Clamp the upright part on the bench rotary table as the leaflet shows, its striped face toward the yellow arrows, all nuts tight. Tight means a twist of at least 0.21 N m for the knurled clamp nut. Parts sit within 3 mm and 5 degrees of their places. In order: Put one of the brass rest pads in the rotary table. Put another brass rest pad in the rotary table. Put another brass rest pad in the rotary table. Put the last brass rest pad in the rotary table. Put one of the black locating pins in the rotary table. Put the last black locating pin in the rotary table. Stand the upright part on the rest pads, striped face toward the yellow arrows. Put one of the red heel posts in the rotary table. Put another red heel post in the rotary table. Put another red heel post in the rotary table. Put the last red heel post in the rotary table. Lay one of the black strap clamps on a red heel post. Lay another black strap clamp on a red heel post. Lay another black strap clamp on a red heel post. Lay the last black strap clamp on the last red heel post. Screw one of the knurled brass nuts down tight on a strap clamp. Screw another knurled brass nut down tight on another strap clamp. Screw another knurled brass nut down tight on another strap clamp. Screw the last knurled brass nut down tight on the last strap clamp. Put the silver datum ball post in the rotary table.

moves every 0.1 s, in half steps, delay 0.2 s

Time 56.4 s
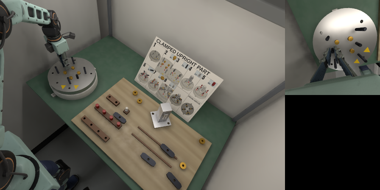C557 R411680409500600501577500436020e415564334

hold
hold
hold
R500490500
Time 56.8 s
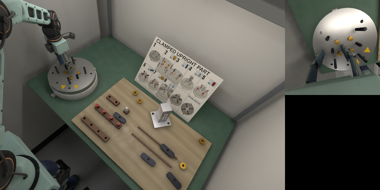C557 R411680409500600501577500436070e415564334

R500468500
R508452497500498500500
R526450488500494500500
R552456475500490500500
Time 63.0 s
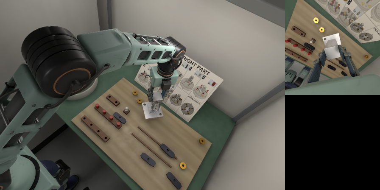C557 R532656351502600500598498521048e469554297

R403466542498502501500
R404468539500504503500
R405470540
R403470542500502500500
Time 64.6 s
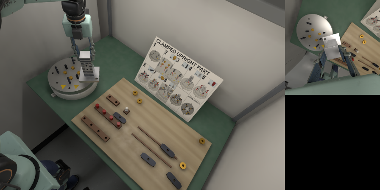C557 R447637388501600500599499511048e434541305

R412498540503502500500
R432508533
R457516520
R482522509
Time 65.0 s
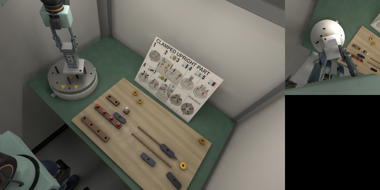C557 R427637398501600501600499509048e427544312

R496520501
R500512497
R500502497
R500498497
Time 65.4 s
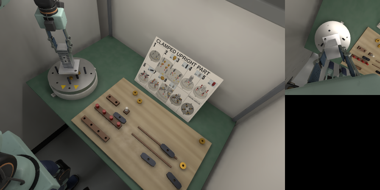C557 R421643401500600501600500509048e426547316

hold
hold
hold
hold
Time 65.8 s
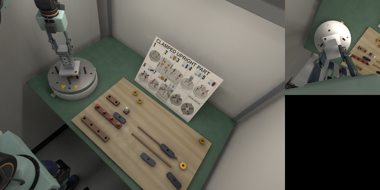C557 R421645401500600501600500509048e426547317

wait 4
R500496497
R500500497
R500500497
R499498498
hold
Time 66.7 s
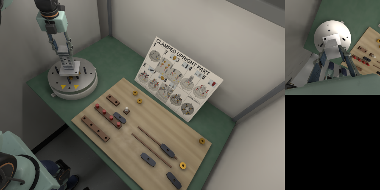C557 R421646401500600501600500509048e426547317

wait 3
R500494500
R500498500
R499500498
R500502497
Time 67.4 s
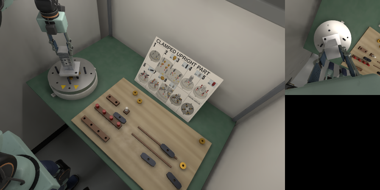C557 R421646401500600501600500509048e426547317

R500502497
R502504499
R500502500
R499502498
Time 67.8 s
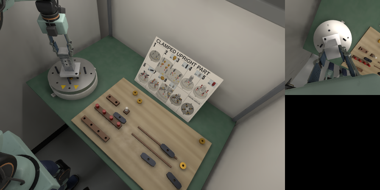C557 R421648401500600501600500509048e426548318

R499502498
R500502497
R502502499
R502502499
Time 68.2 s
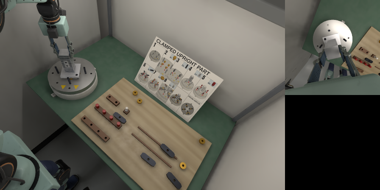C557 R420651401500600501600500509048e426549318

R499504498
R499506498
hold
hold
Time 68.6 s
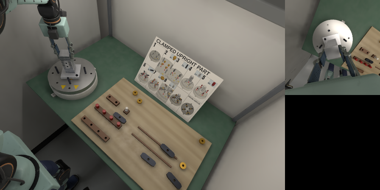C557 R421652401500600501600500509048e426549319

R500494500
hold
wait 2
R500492500
hold
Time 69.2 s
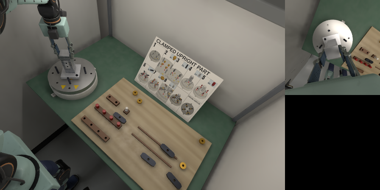C557 R421652401500600501600500509048e426549319

hold
hold
R500500497500500500512
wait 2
R500502500
R500500500
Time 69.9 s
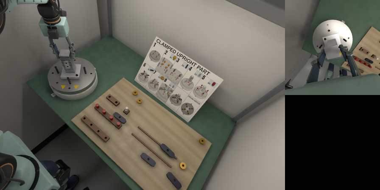C557 R421651401500600502600500509060e426549319

R499494498
R499482498
R500464500
R502452496
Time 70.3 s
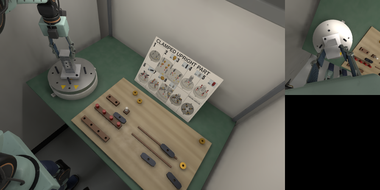C557 R420651401500600501600500509060e426549319

R504458482
R509470465500502500500
R524494443
R541518425
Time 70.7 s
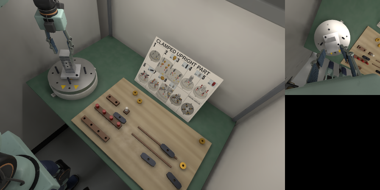C557 R421642398500600502600500509060e426546315

R556538419
R565550420
R569558426497502500500
R570564433
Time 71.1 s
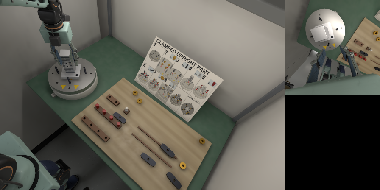C557 R431647382500600502600500508060e428539303

R571568438
R569572442
R568578445500502500500
R562582452
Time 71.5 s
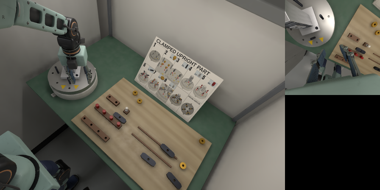C557 R447662368500600501600500507060e432538299

R554584458
R542580465
R524570479
R511562489
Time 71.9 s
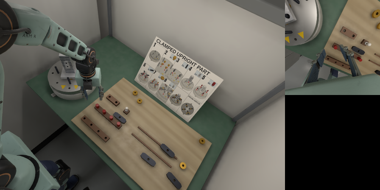C557 R460680358500600501600500507060e441542303

R503546498
R500528500
R500512500
R500504500
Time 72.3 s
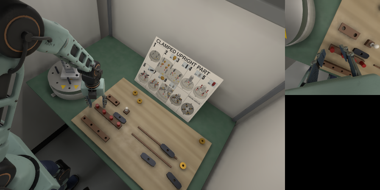C557 R462692355500600501600500507060e447548309

hold
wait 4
R501500502
hold
hold
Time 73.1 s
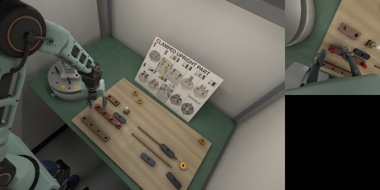C557 R462693355500600501600500507060e447549311

R498500501500500500460
R498500501500500500460
R500500500500500500460
R500500500500500500460
R500500500500500500460
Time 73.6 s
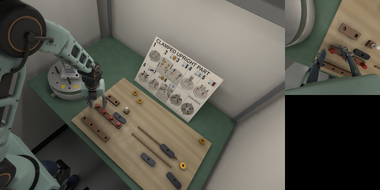C557 R462693356500600501600499507054e447549311

R500500500500500500471
hold
hold
hold
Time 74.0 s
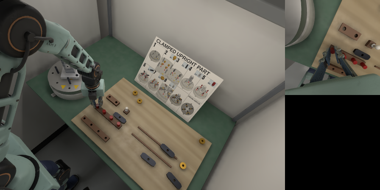C557 R462693356500600501600500507017e447549311

R500488500
R500470500
R492452503
R477440510
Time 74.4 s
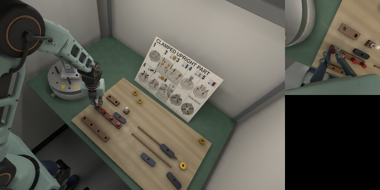C557 R462691356500600501600500507017e447548310

R451436522
R426440535
R409448542500498500500
R401456546
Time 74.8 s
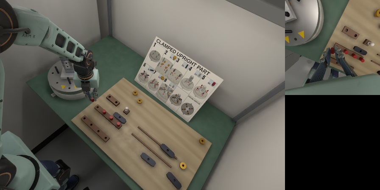C557 R455678359501600501600499506017e440542304

R401464546500498500500
R404474546
R425494540500498503500
R449516532
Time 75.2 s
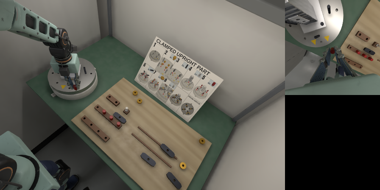C557 R433669369501600501600499508017e430539304

R473528521
R490532510
R497526502502500499500
R500518500
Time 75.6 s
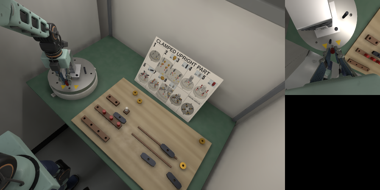C557 R423672375500600501600500509017e427542310

R500510500
R502506499
hold
hold
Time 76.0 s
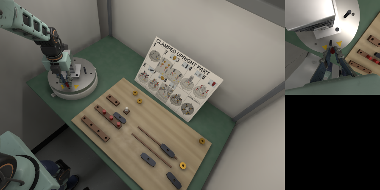C557 R423676375501600501600499509017e426544312

R500500500
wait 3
R500502500
R500504500
R500508500
R500510500
R498510501
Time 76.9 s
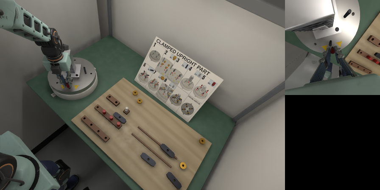C557 R423677375501600501600499509017e426545313

R498508501
R500508500
R500510500
R500510500
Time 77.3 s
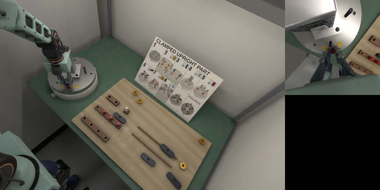C557 R423679375501600501600499509017e427546314

R500508500
hold
hold
R500504500500500500516
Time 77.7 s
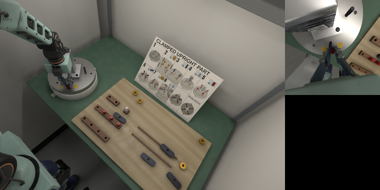C557 R423681375501600501600499509017e427546316

hold
hold
R500498500
R500494500
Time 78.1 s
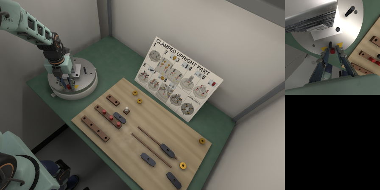C557 R423682375501600501600499509033e427547316

R500474500
R503456498
R516454488
R534464476
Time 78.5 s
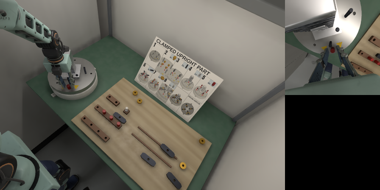C557 R423678375501600501600499509033e427545314

R566480462
R594498448
R604512442498502501500
R606520441
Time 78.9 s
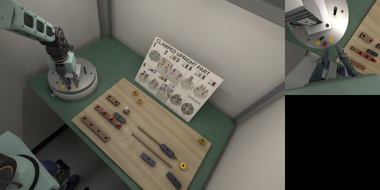C557 R434671369501600501600499509033e429540306

R608528440
R602534442
R594542448500502497500
R578548457
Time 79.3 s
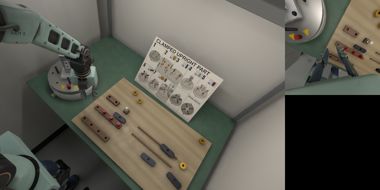C557 R458676356500600501600500508033e438540301

R551554471
R524554489500500500500
R508544497
R502532499
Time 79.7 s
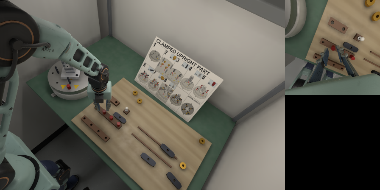C557 R472687348500600501600499507033e449544302

R500516500
hold
hold
R498500501
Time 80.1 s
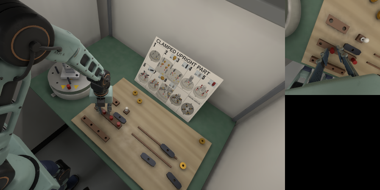C557 R473693347501600501600499507033e452548306

hold
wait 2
R499500498
R497500500
hold
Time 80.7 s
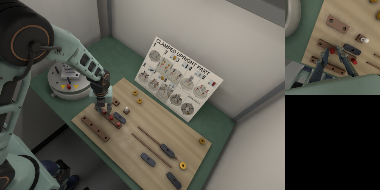C557 R472693348501600501600499507033e452548306

hold
hold
R500498500500500500467
hold
hold
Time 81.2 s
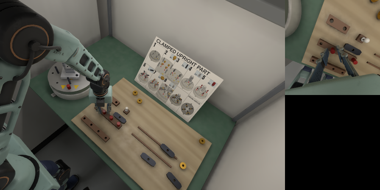C557 R472693348501600501600499507033e452548306

hold
hold
hold
R500490500
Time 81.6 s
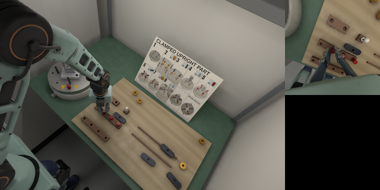C557 R472693348501600501600499507017e452548306

R500472500
R496454508500494500500
R490444526500482500500
R479444551500466500500
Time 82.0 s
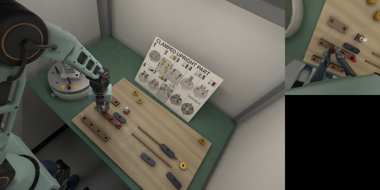C557 R472689348501600501600499508017e451546304

R467448578498450501500
R461452601500442500500
R457460609500440500500
R454468611500438500500
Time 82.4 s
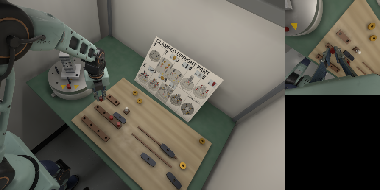C557 R466677361500600501593499537017e447543302

R453472612500438500500
R453478607502442499500
R456484600503446500500
R460496586503456500500
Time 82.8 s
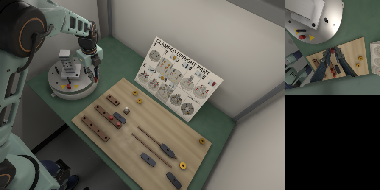C557 R456669386501600500566500575017e447550312

R468514563503474500500
R477526538503488500500
R487530515
R495528504
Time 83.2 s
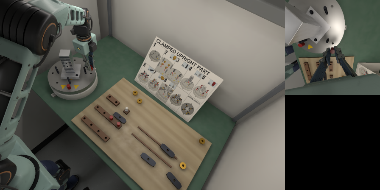C557 R448670402500600501543499590017e447559323

R500522500
R500512500
R500504500
R502502499
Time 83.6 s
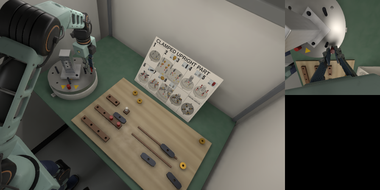C557 R447676403500600501542499591017e446562326

hold
hold
hold
hold
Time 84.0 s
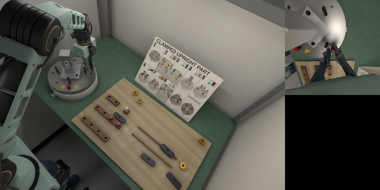C557 R447676403500600501542499591017e447563326

R497502500
R496506498
R497510500
R500510500
R500508500
R499510498
